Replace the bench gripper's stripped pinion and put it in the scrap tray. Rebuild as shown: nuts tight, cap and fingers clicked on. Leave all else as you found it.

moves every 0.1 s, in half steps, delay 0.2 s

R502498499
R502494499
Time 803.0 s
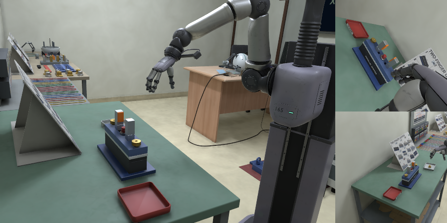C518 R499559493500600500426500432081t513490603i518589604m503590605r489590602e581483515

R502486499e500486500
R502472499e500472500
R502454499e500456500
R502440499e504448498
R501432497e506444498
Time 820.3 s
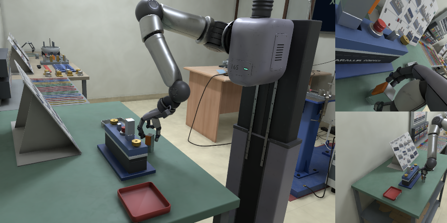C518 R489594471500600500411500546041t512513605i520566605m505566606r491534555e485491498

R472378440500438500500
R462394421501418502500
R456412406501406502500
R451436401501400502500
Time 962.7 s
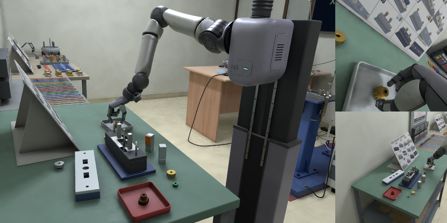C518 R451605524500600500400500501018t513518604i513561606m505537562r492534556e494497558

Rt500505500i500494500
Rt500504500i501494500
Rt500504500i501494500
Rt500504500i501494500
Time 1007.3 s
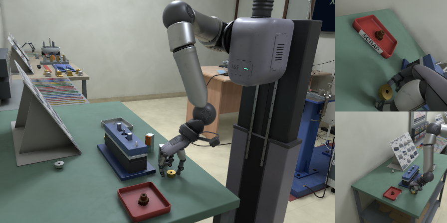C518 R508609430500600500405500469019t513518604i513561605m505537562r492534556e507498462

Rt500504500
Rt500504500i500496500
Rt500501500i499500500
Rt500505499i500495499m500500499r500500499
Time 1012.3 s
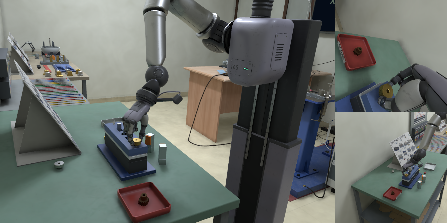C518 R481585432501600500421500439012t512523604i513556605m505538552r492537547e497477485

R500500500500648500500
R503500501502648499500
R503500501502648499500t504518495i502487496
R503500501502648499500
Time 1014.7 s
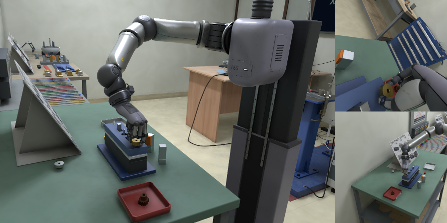C518 R481585432500600501562501422011t512524604i513557605m505538552r492537547e479506511

hold
hold
hold
R503500501500498500500t501512497i501488497
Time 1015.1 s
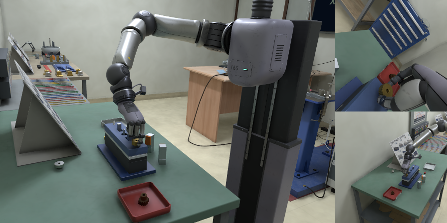C518 R481585432500600500553500415011t514524604i513557605m505538552r492537547e479504513

R503500501500496500500t500504499i500496499
R503500501500490500500t500499500i500501500
R502500499500478500500t501498500i501502500
R502500499501442502500t501497500i501503500
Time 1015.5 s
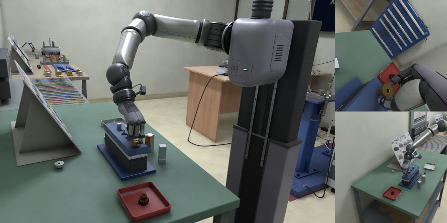C518 R481585432500600500556500417013t513523604i512559605m505538552r492537547e479505513

R501500497501404502500t500496500
R504500498500376500500t500497500i500502500
R504498498500360500500
R504498498499356498500t500498500i500499500m500499504r500499503
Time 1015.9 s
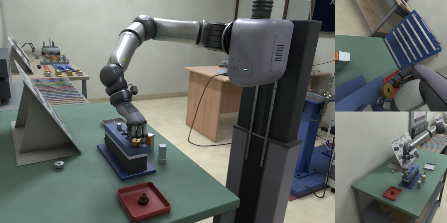C518 R481586432499600500588501453018t514519604i513562605m505538552r492537547e479510506

R504496498500354500500t499498500i499499500m500500505r500498505
R504498500500354500500m500500505r500498506
R504496500500354500500m500500505r500499505
R504496498503354501500i500501500m500500504
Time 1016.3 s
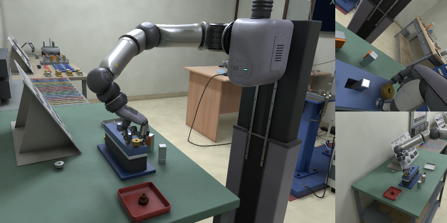C518 R481586432500600499598500520019t513518604i512561605m505537557r492535552e485515488

R504496498503354501500m500500502
R502498499503352501500m500500502r500500501
R502498499501352502500
R500496500501352502500
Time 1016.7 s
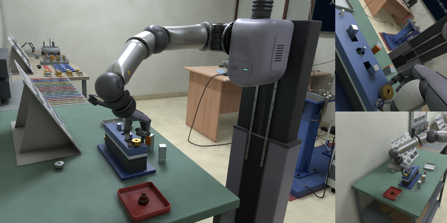C518 R481586432501600499555500584020t513517604i512562605m505537560r492534555e492515476

R503496501501354502500m500500501
R503496501501354502500
R503498501501354502500
R502498499500354500500
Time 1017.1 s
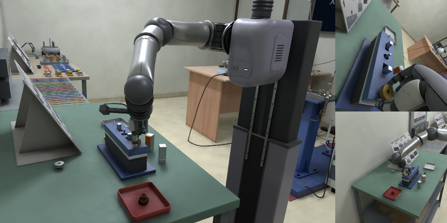C518 R481585432500600499469501595020t513517604i512562605m505537562r492534555e493508475

R503498501500354500500
R503498501500354500500
R504498500500354500500
R504498500501354502500
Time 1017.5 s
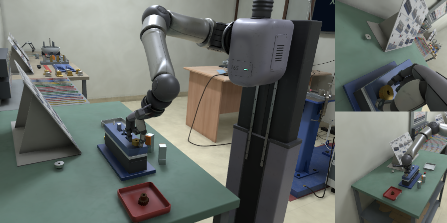C518 R481585432500600499410500544020t513517604i512562605m505537562r492534555e490499481

R504498500501354502500
R504498500500354500500
R504498500500354500500
R505498502500354500500
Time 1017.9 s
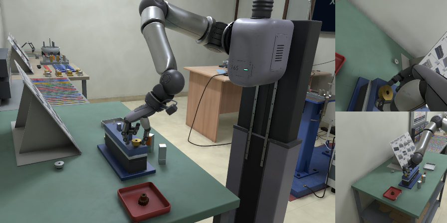C518 R481586432500600500403500477020t513517604i512562605m505537562r492534555e487491492

R505498502498362501500
R503498503498398501500e491488551
hold
R500498500500476500500
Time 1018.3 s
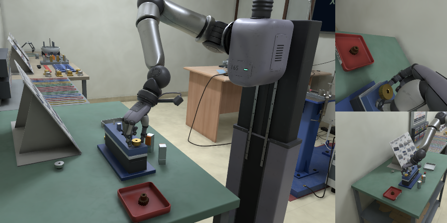C518 R481585432500600500448500415020t513517604i512562605m505537562r492534555e485487503

hold
hold
hold
R502500499500502500500t500504500i500496500
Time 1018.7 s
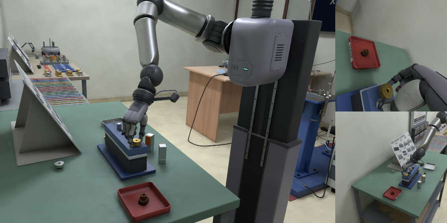C518 R481585432500600500453500412020t513517604i512562605m505537562r492534555e484487504

R502500499500504500500t500505500i500495500
R504500498500506500500i500495500
R504500498500508500500t499504500i500495500
R504498498500508500500t499500500i501499500
R502498499500508500500t500506498i501493498
